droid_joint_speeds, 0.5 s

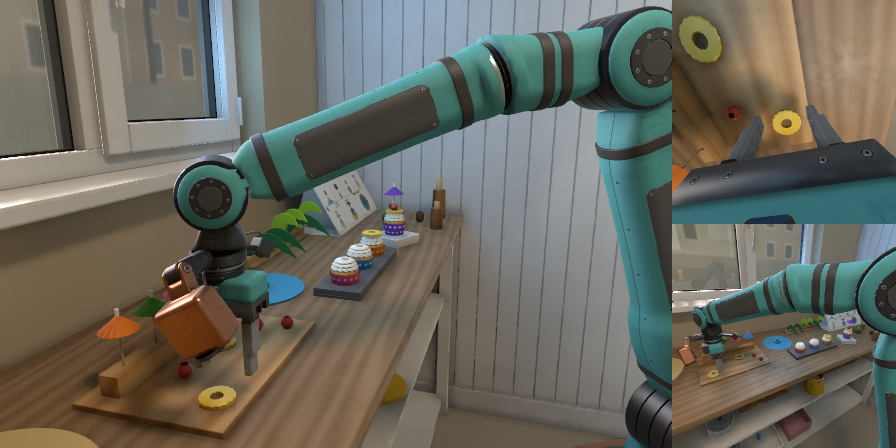R joints -46 14 96 0 70 -63, 563 514 53, 0 0 -100, -95 -32 0, 60. Camera 87 903 373, 59 -78 -23, -80 -60 -2

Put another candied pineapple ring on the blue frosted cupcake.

[-0.04, 0.02, -0.03, 0.00, 0.00, 0.04, 0.45]
